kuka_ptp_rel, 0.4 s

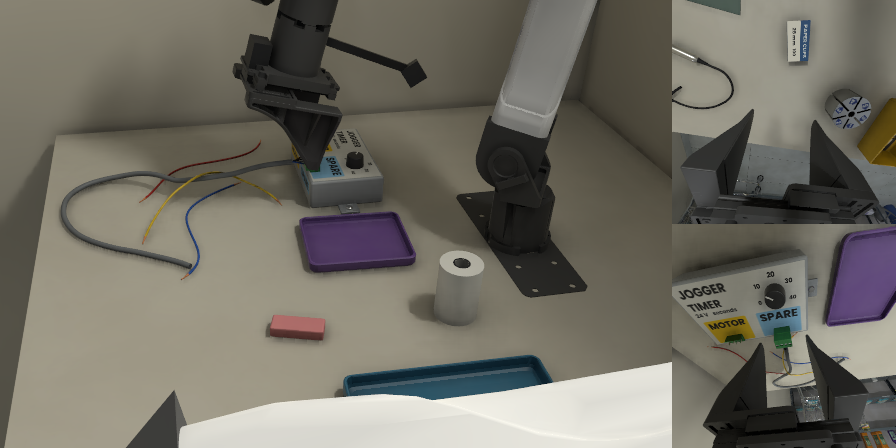R joints -34 -8 125 51 81 -35, 263 -432 909, 26 2 -97, -4 100 1, 55. L joints 1 27 73 82 90 2, 399 297 966, -3 1 -100, -2 100 1, 75. Camera 419 333 1310, -20 -82 -54, -97 22 3

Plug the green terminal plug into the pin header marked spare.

R: PTP_REL {A1 0.00, A2 -0.99, A3 -11.40, A4 12.20, A5 0.00, A6 0.00}
